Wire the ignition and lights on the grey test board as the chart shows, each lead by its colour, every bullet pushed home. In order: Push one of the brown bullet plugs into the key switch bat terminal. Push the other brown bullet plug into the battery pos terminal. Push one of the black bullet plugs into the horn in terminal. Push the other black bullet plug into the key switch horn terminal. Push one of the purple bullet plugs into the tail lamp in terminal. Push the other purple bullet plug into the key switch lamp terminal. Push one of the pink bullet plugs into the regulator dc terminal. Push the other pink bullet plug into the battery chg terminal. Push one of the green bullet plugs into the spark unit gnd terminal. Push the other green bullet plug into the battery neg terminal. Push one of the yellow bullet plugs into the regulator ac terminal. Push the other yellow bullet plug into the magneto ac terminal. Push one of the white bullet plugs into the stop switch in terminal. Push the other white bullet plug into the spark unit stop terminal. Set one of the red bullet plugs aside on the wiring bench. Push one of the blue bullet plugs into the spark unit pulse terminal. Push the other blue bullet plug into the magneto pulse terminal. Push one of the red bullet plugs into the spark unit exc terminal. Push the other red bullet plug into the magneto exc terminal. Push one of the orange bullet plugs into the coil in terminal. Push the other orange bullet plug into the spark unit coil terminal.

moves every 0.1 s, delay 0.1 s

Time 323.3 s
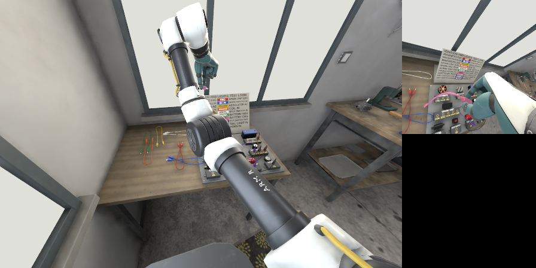C540 R502553390500600495545505589001t515536624i516558625m507545562r490543556l478542551e507560318

hold
hold
hold
hold
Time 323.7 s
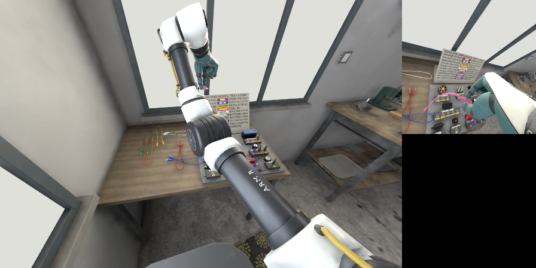C540 R502553390500600495545505589001t515536624i516558625m507545562r490543556l478542551e507560318

hold
hold
hold
hold
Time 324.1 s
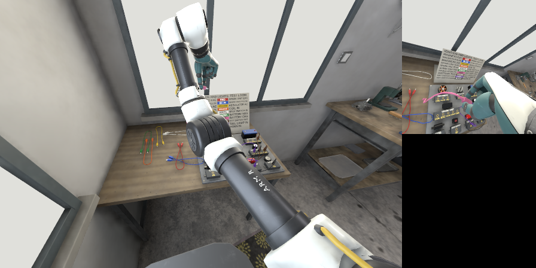C540 R502553390500600495545505589001t515536624i516558625m507545562r490543556l478542551e507560318

hold
hold
hold
hold
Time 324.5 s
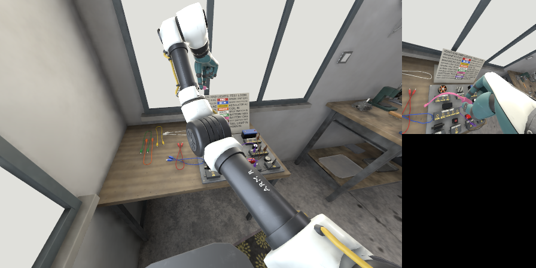C540 R502553390500600495545505589001t515536624i516558625m507545562r490543556l478542551e507560318

hold
hold
hold
hold
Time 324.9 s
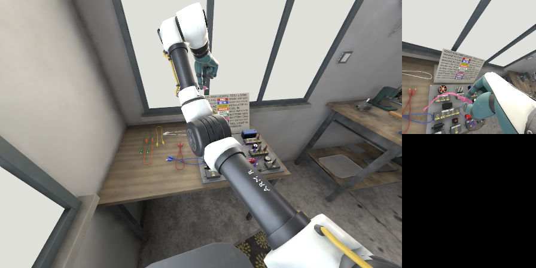C540 R502553390500600495545505589001t515536624i516558625m507545562r490543556l478542551e507560318

hold
R500501502
R499501503
R497502505
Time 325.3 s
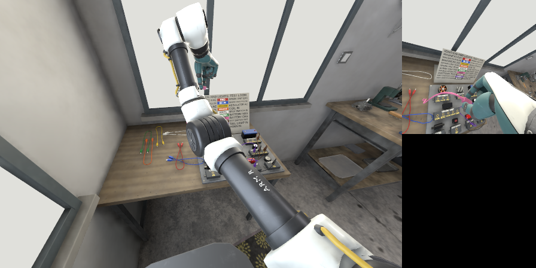C540 R502553390500600495545505589001t515536624i516558625m507545562r490543556l478542551e507560318

R495502506
R493503507
R491503507
R490504508
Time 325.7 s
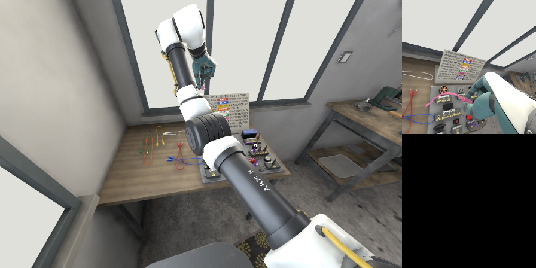C540 R500554391500600495545505589001t515536624i516558625m507545562r490543556l478542551e506559317

R490504509
R491503509
R490503509
R490503509
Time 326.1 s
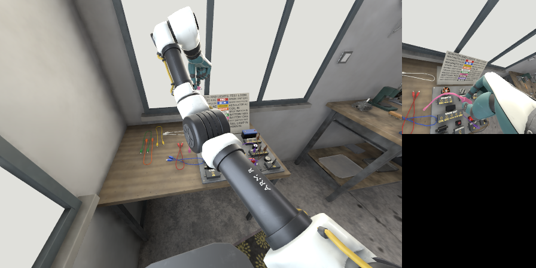C540 R496555394500600495545505589001t515536624i516558625m507545562r490543556l478542551e505555317

R490504509
R491504508
R491506507
R493508506
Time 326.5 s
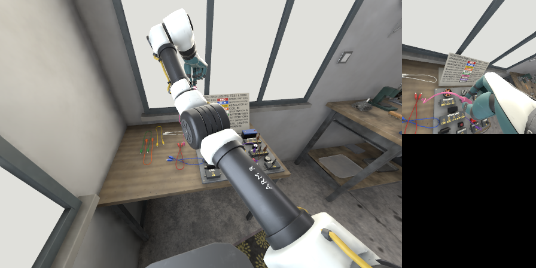C540 R492556397500600495545505589001t515536624i516558625m507545562r490543556l478542551e504551316

R496510505
R498512504
R500515503
R503517503500500501500
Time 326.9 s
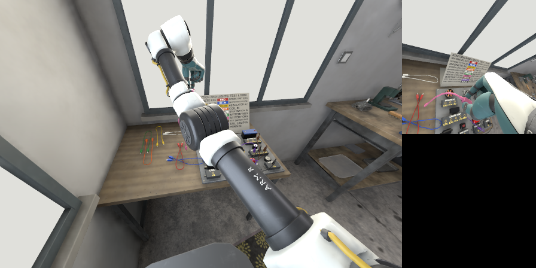C540 R490560398500600495545505589001t515536624i516558625m507545562r490543556l478542551e503552316

R507520503
R512522504501501502500
R515525504501502502500
R518528505501502503500
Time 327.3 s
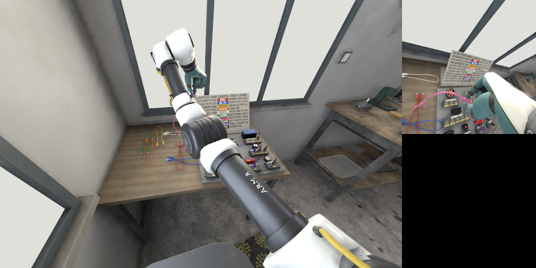C540 R492567398498600496545505589001t515536624i516558625m507545562r490543556l478542551e504560316

R520532505502502504500
R521538505502503505500
R521542504503503506500t502509497i501491497
R521546504504503507500
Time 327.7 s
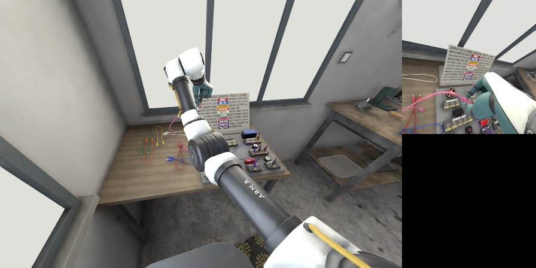C540 R500580400492600499548505587001t515536624i516558625m507545562r490543556l478542551e507574316

R523548505505504508500
R528548507506505511500
R536548510508505514500
R545544513510505516500
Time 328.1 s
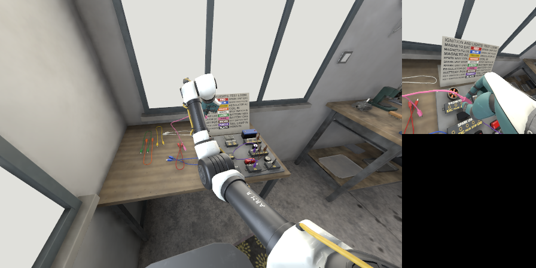C540 R509598401480598507552505585001t516536624i516558625m507545562r490543556l478542551e514593313

R552540515512505518500
R558537517514505520500
R561536518516505521500t501511497i501490497
R562536518516505521500t501513496i502488495
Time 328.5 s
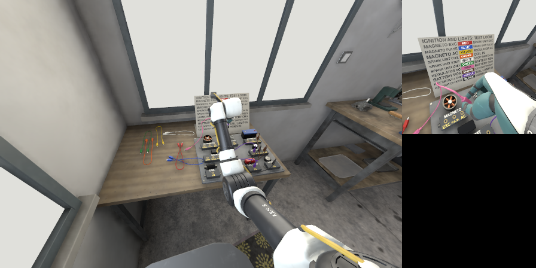C540 R528614407458587526557504582001t516536624i516558625m507545562r490543556l478542551e534610307

R561538517516505520500t502515495i503485494
R555538515515505518500t502517494i503482493
R547539514513504515500t502519493i503481492
R535540511510503511500t502522491i504479490
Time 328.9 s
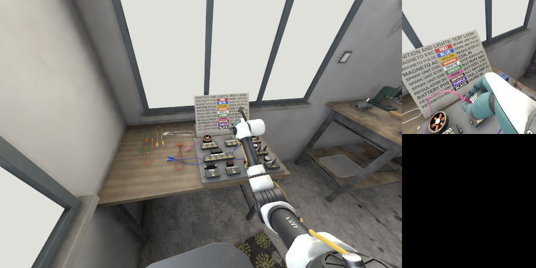C540 R550626414440566545562502579000t516537624i516558625m507545562r490543556l478542551e559619297

R525540509507503507500
R514539506504502504500
R507536504i504479491
R502530503
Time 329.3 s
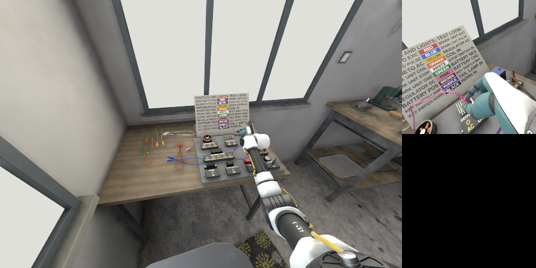C540 R559641416436556552564500577000t516537624i516558625m507545562r490543556l478542551e565621293

R501526502t502514495i503485495
R501519502t501508498i502491497r499500499
R501513502
hold
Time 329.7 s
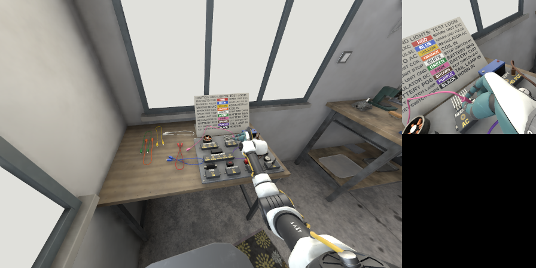C540 R559649416436556553564500577001t516536624i517558625m507545562r490543556l478542551e564621293

R501504502
hold
hold
R501502503
R501503503t501509497i500492497
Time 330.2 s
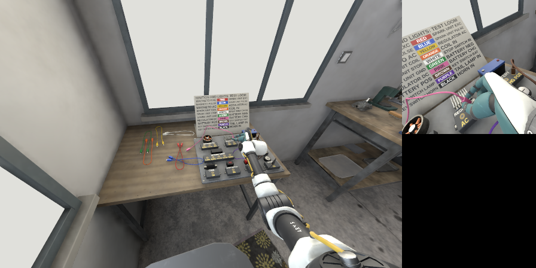C540 R559650416436556553564500577001t516536624i517558625m507545562r489543556l478542551e563621293

R501505502t501508498i500493498
R502508501t501507498i500494498
R502509501t501506498
R501509502i501494498m500500501r500500501l500500501
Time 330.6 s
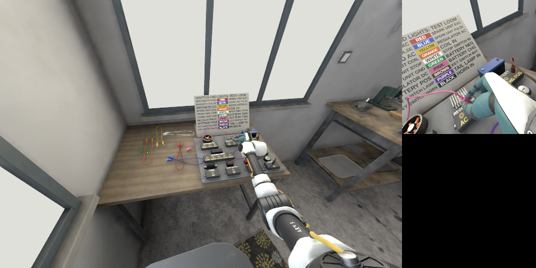C540 R559651416436556553564500577001t516536624i516559625m507545562r489543556l478542551e563621293

R501507502
R501505503t501505498
Rm499499501r500500501l501499501
hold
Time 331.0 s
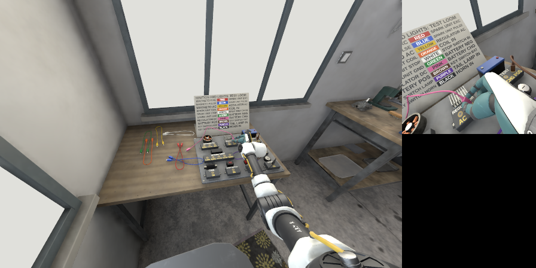C540 R559653416436556553564500577001t516536624i516559625m507545563r490543557l478542551e563622294

R501503502t500505499i501495499m500500501
Rm500500501
hold
hold
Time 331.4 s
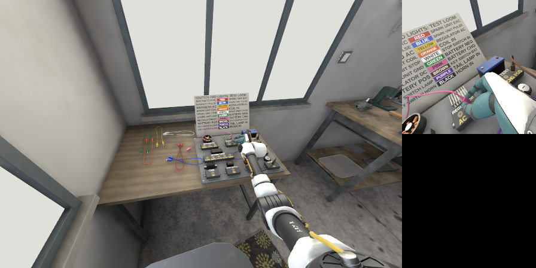C540 R559653416436556553564500577001t516536624i516559625m506544565r490543557l478541552e563621294

hold
R501504502
hold
Rt499506498i500494498
Rt499507498i500492498
Rt499509497i501491497m500501499r500500499l500501499
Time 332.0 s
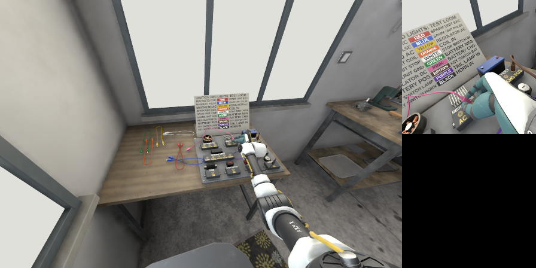C540 R559653416436556553564500577001t516536624i516559625m506544565r490543557l478541552e563622294

Rt500510497i502489496
Rt500511496i502488495
R502504502t500513495i502488495m500500499r500501499
R502505502t501518493i503483493
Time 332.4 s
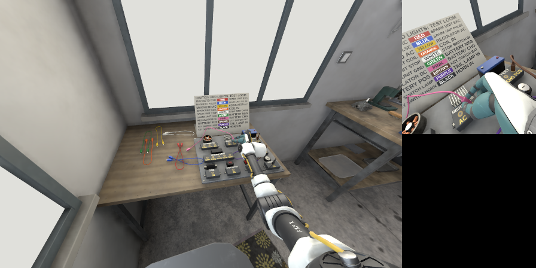C540 R559653416436556553564500577001t516536624i516558625m506545564r490543557l478542551e563622294

R503505501499500501500t501519493i503482493
R505506500i503481492
R507507499498500501500
R507508499
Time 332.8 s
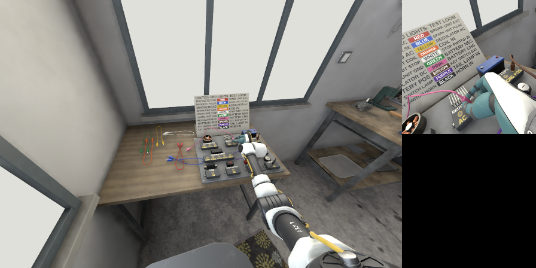C540 R559653416436556553564501577000t516537624i516558625m506545563r490543556l478542551e563621294

R506509499
hold
Rt498518493
hold
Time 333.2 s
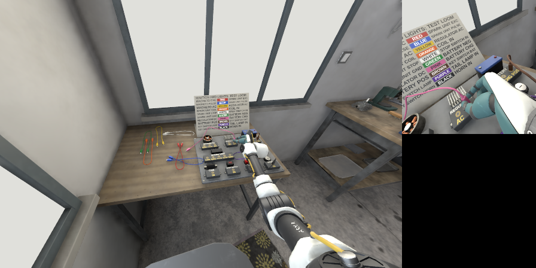C540 R561653415435555553564502577000t518537624i516558625m506545563r490543556l478542551e564621293

hold
R502507500
R502505501
R502503501
R502501503t497518493i504480492
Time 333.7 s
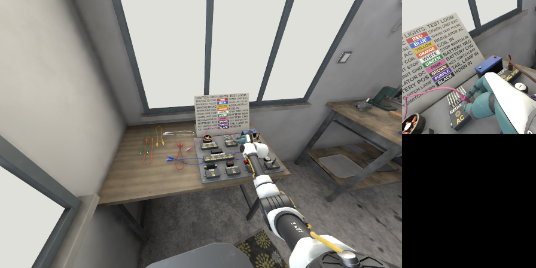C540 R560653415435555552564502577000t518537624i516558625m506545563r490543556l478542551e564622293

R501500506
R500500508
R499502507t501511496i498487495
R500505505t505505499i496493497r500500499
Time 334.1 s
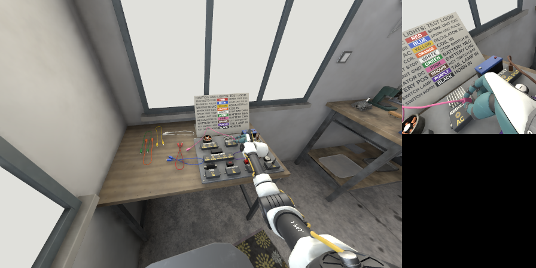C540 R560653416435556552564502577000t510538623i521557625m506545563r490543556l478542551e564621294

R501506504t508506499
Rt508509498i501491497
R502505502t506512496i501490496
Rt505514495i502488495
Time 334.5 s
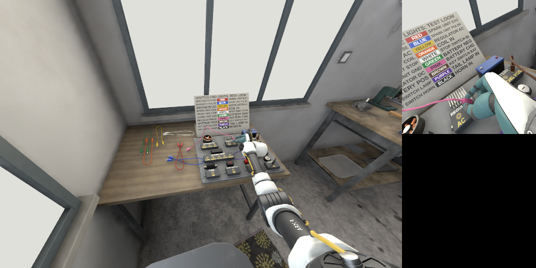C540 R560653417436556552564502577001t513536624i516558625m506545563r490543556l478542551e563620295

Rt503516494i502485494
Rt504517494i503483494
Rt504519493i503481493
hold
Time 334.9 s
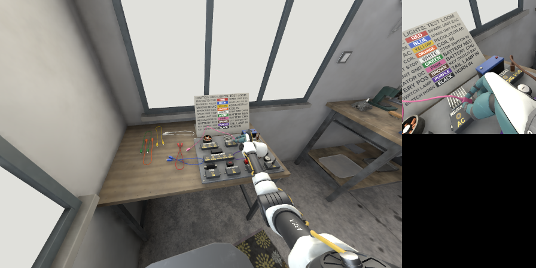C540 R560654417436556552564502577000t514537624i516558625m506545563r490543556l478542551e563620295

Ri503481492
R501505501501500499500
R501506499502500498500
R502507497503500498500
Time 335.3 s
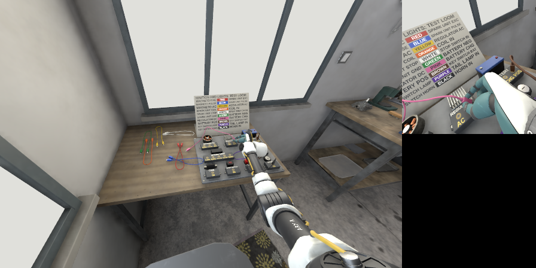C540 R560654417436556552564501577000t515537624i517558625m506545563r490543556l478542551e563620295

R502507497503500498500
R503508497502500498500
R502509498
hold
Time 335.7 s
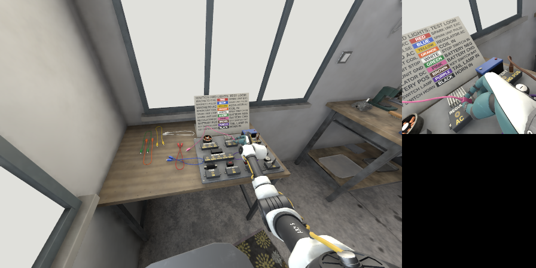C540 R560654415438556555564495577000t515537624i517558625m506545563r490543556l478542551e563622292

Rt504518493i502483493
Rt503511496i500489496
Rt503508498i500493498
Rt502508498
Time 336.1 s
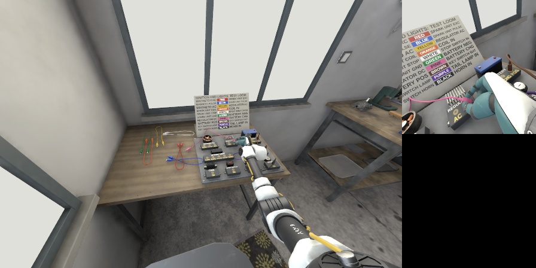C540 R560655414438556555564495577000t516537624i516558625m506545563r490543556l478542551e563623292

hold
Rt500508497
R502503503
R503505504
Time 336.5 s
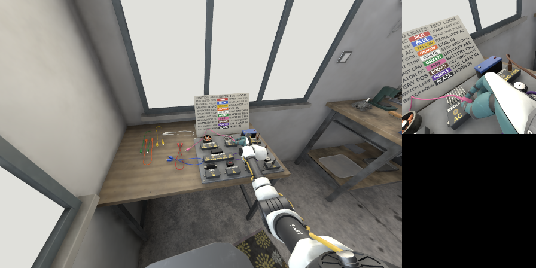C540 R560655414438556555564495577000t517537624i516559625m506545563r490543556l478542551e563623292

R503506505
Rt499508498i501491497
Rt498510497i501489496
R502503503t498508498i501491497
